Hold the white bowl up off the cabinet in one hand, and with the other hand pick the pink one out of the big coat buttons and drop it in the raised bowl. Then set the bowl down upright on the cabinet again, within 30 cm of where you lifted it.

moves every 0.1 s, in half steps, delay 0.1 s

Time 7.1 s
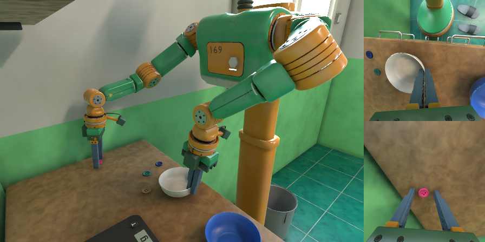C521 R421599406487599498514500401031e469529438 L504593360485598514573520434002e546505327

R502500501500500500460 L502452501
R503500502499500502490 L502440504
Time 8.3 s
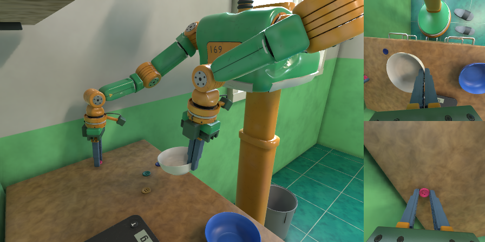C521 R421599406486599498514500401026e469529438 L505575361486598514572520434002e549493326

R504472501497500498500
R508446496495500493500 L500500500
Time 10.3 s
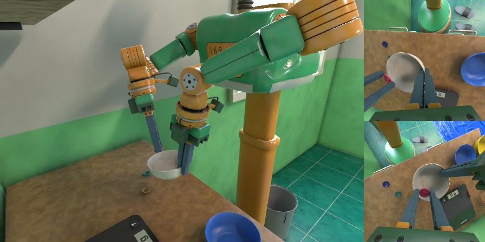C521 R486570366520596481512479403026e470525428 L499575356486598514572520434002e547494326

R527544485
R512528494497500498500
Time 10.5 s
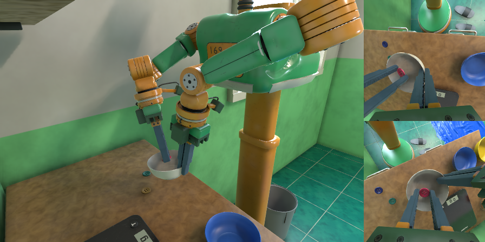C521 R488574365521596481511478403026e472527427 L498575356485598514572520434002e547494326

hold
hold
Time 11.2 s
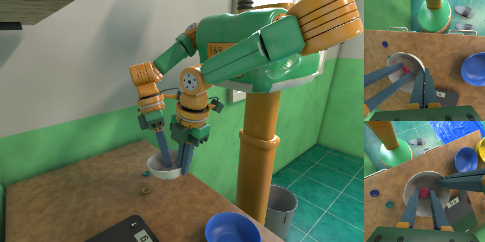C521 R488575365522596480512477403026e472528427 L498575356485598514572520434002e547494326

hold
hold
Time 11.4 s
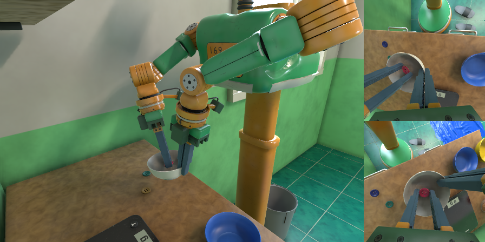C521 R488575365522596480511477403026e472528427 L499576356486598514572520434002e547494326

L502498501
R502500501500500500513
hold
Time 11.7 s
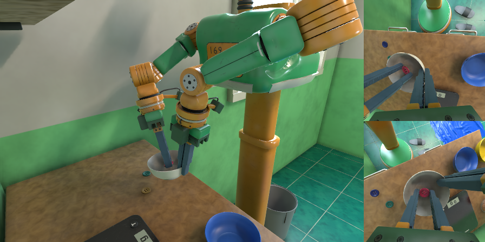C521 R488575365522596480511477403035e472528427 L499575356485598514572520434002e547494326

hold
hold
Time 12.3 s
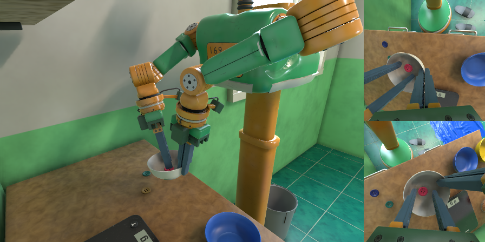C521 R488574365522596480511477403039e472528427 L499576356485598514572520434002e547494326

R484450518 L511506511
R475442526 L521514519
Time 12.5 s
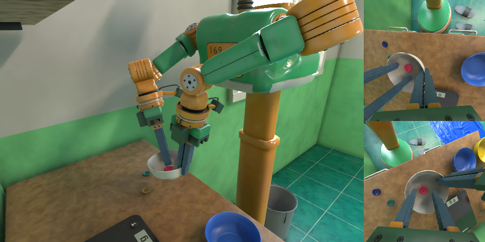C521 R487571366522596480511477403039e470526428 L499576356485598514572520434002e547494326

R463448537 L525530523500500503500
R457466545 L525546523
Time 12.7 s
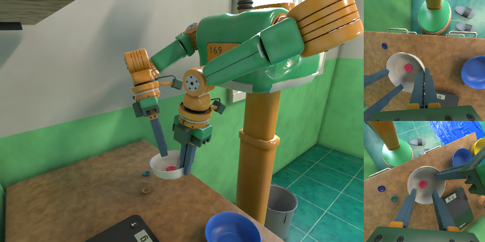C521 R482563370522595480511477403039e468523431 L502579359485598513572520434002e548495326

R462480539 L518558516
R472490529e487484523 L510560510
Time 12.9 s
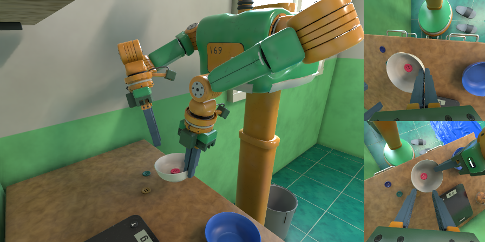C521 R478561374522595480511477403039e466522435 L504585360484598514572521434002e547499326

R486498514502500501500 L505550504
L503538502
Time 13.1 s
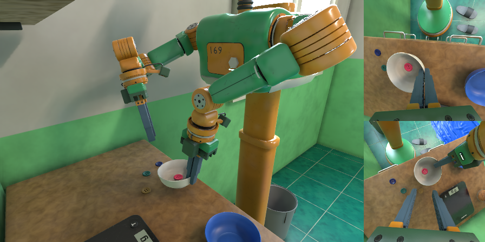C521 R476560376522595480511477403039e465520436 L504590361485598514572520434002e546503327

R503500502 L502526501
L502518501
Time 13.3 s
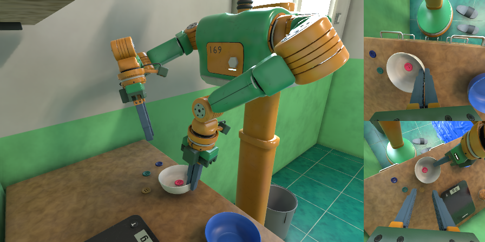C521 R476561376521596480511477403039e465520436 L504594361485598514572521434002e545505327

L502510501
hold
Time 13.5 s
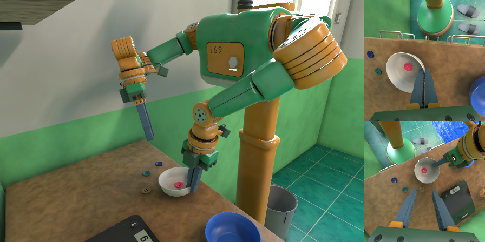C521 R476560376521596480511477403039e465520436 L504594361483598515572522434002e546506327

hold
hold
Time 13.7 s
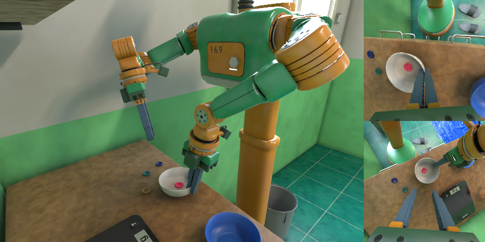C521 R476561376521596480511477403039e465520436 L504595361483597515572522434002e546506327

hold
L502504501497498498536
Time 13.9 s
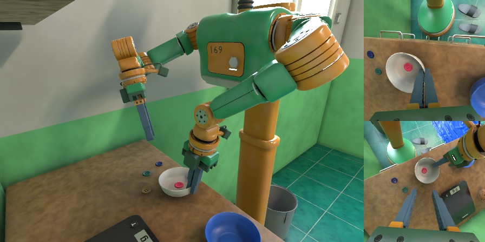C521 R476561376521596480511477403039e465520436 L504595361483597515572522434002e546506327

hold
hold
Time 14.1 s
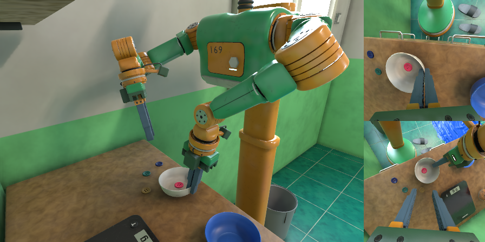C521 R476561376521596480511477403039e465520436 L504595361484598514573522435029e545506327

hold
L504496501
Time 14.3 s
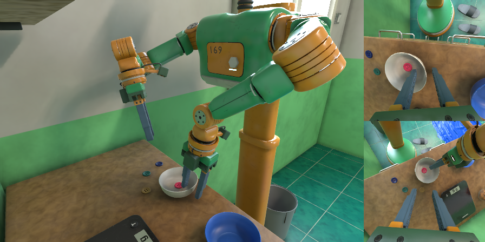C521 R476561376522596480511477403039e465520436 L504595361484598514573521435038e545506328

L507482498
L508466496
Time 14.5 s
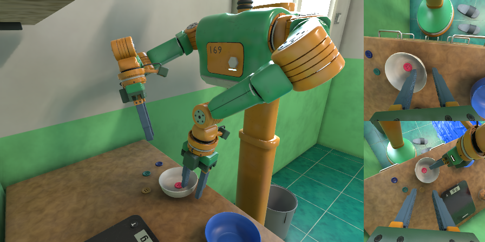C521 R476561376521596480511477403039e465520436 L504594361484598513573521435038e546505327

L509444495e512460492
Re500498497 L509428495e519448489
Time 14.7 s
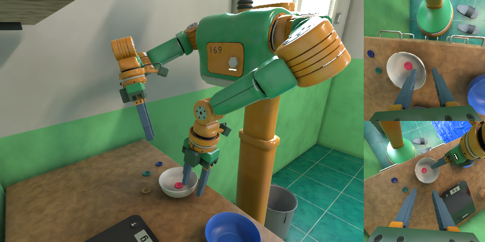C521 R476561376521596480511477403039e465520436 L505590360484598513573521435038e547501326

L508422496
L506426499501502498500
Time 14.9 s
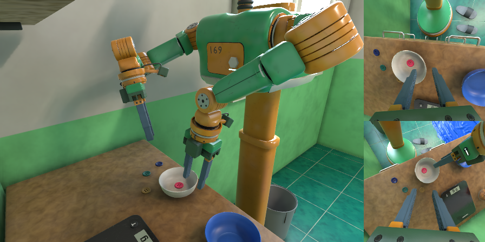C521 R476561376522596480511477403039e465520436 L506582359484598513573521435038e550496325

L503442500
L503460500
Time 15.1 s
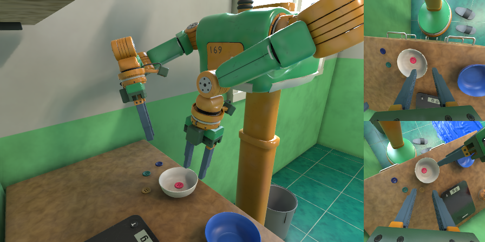C521 R476561376522596480511477403039e465520436 L506575359484598514572521434038e552492325

L502480501
hold
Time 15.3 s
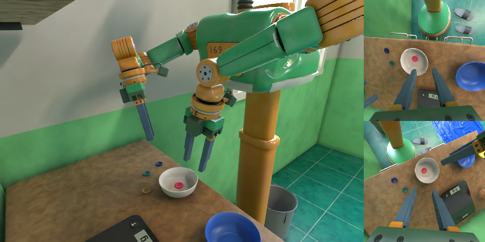C521 R476561376522596480511477403039e465520436 L506571359484598514572521434038e553491325

hold
L503500502
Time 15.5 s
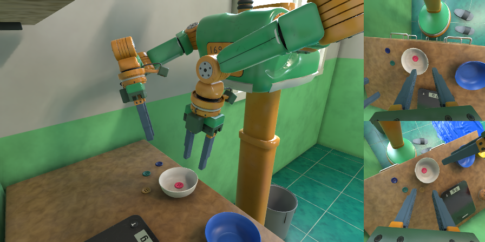C521 R476561376521596480511477403039e465520436 L506571359485598514572521434038e553491325

hold
hold
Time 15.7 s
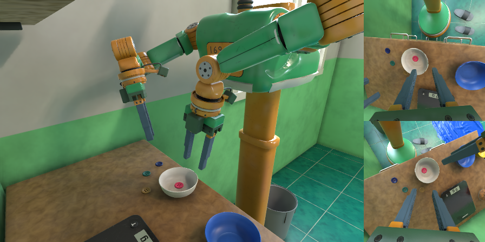C521 R476561376521596480511477403039e465520436 L506571359485598514572521434038e553491325

hold
hold
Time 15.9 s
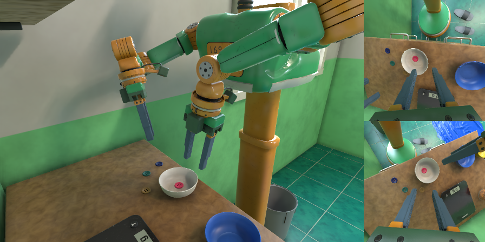C521 R476561376521596480511477403039e465520436 L506571359485598514572521434038e553491325

hold
hold
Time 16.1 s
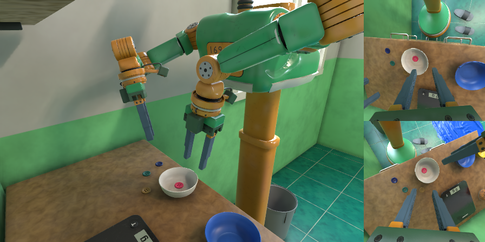C521 R476561376521596480511477403039e465520436 L506571359485598514572521434038e553491325

hold
hold
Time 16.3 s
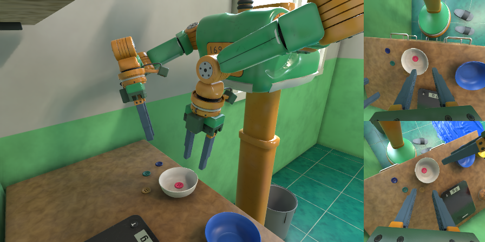C521 R476561376521596480511477403039e465520436 L506571359485598514572521434038e553491325

hold
hold
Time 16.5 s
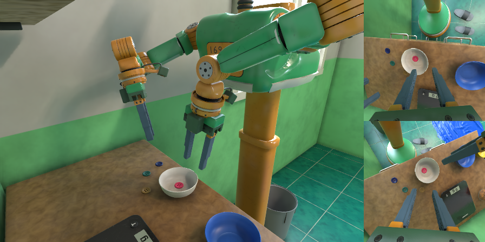C521 R476561376521596480511477403039e465520436 L506571359485598514572521434038e553491325

done
